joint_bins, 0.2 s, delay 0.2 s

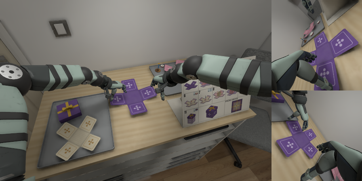R joints 123 20 56 92 40 -4 -43, 579 -42 158, -1 -1 -100, 86 51 -1, 81, tips 13 -10 103, 18 89 104, 3 90 105, -11 90 102. L joints 117 29 34 84 13 -14 -63, 612 167 64, 0 0 -100, -77 64 0, 81, tips 13 10 103, 18 -89 104, 3 -89 105, -11 -90 102. Torso joints 737. Base. Camera 138 10 611, 69 8 -72, 12 -99 0

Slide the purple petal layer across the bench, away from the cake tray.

106 108 121 92 113 117 113 255 128 128 128 128 128 128 128 128 128 128 128 128 127 127 128 126 128 127 128 255 128 128 128 128 128 128 128 128 128 128 128 128 128 128 128 128
